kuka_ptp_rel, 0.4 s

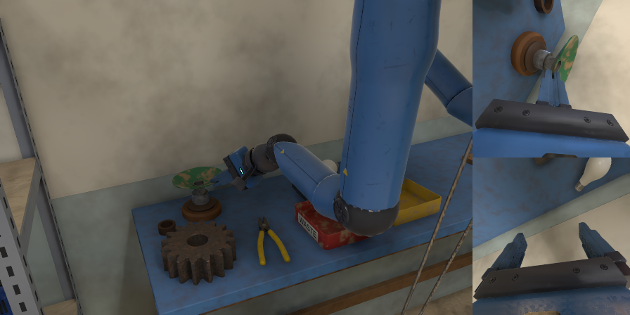R joints 0 18 102 0 -96 15, 615 -216 209, 42 0 -91, 24 96 11, 94. L joints -2 -1 94 -45 -52 -34, 576 324 110, 66 53 -53, 41 33 85, 2. Torso joints 771. Base. Camera -359 586 595, 87 -30 -40, -35 -93 -7

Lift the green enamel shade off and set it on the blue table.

R: PTP_REL {A1 0.00, A2 0.07, A3 -0.15, A4 0.00, A5 0.05, A6 0.00}
L: PTP_REL {A1 -3.24, A2 -1.75, A3 6.22, A4 5.71, A5 -0.85, A6 -8.10}
L: GRIP(0.0)
